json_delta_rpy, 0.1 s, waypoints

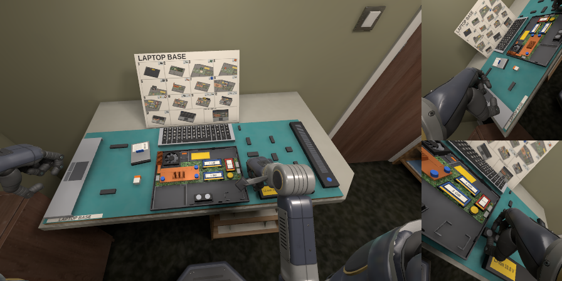R 394 -174 871, 0 0 -100, 100 9 0, 9, tips 18 29 107, 18 62 108, 6 44 67, -10 40 59, -21 40 54. L 348 356 1042, 0 0 -100, -91 42 0, 13, tips 17 -27 107, 18 -66 108, 7 -44 74, -10 -40 66, -21 -39 59. Base. Camera 109 -5 1429, 65 -6 -76, -9 -100 0

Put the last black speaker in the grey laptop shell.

{"right": {"position": {"x": -3.2, "y": 6.2, "z": 32.3}, "rotation": {"roll": 0.1, "pitch": -0.4, "yaw": 0.3}, "grip": 0.00, "thumb": {"thumb_x": 0.3, "thumb_y": 1.4, "thumb_z": -1.9}, "index": {"index_x": 0.5, "index_y": -5.2, "index_z": -2.3}, "middle": {"middle_x": 0.0, "middle_y": 1.0, "middle_z": -1.5}, "ring": {"ring_x": -0.3, "ring_y": 1.7, "ring_z": -1.6}, "little": {"little_x": 0.4, "little_y": 0.0, "little_z": -0.1}}, "left": {"position": {"x": -0.8, "y": 0.1, "z": -0.3}, "grip": 0.14, "thumb": {"thumb_x": -0.1, "thumb_y": 0.0, "thumb_z": 0.0}, "index": {"index_x": 0.0, "index_y": 0.5, "index_z": -0.1}, "middle": {"middle_x": 0.0, "middle_y": 0.0, "middle_z": 0.1}, "ring": {"ring_x": -0.1, "ring_y": 0.2, "ring_z": -0.1}, "little": {"little_x": 0.3, "little_y": 0.0, "little_z": 0.2}}, "base": {"forward": 0.5, "left": 0.5, "turn_left": 0.0}}
